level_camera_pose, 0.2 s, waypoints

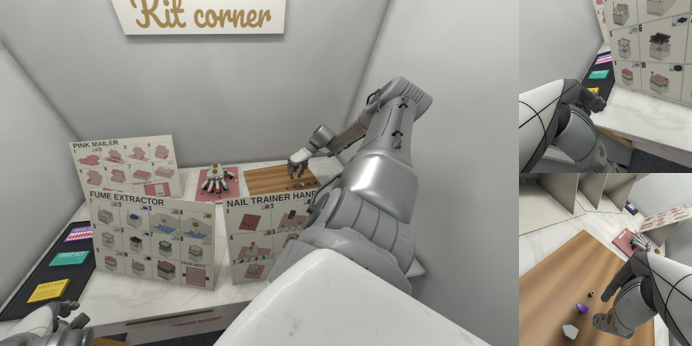R 182 584 638, 0 100 0, -96 0 -28, 11, tips 15 32 134, 17 69 136, 6 47 80, -11 44 71. L -414 527 58, 0 100 0, 80 0 -61, 104, tips 9 10 133, 25 -112 135, 6 -113 135, -11 -113 131. Base. Head -53 41. Camera 660, 0 66 75, 100 0 0
R545646409500600500404500472011t500500500i500500500m500500500r500500500 L397632265500600500580500439104t500500500i500500500m500500500r500500500 B500500500 E500500

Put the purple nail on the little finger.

R546653406500600500404500472011 E501500
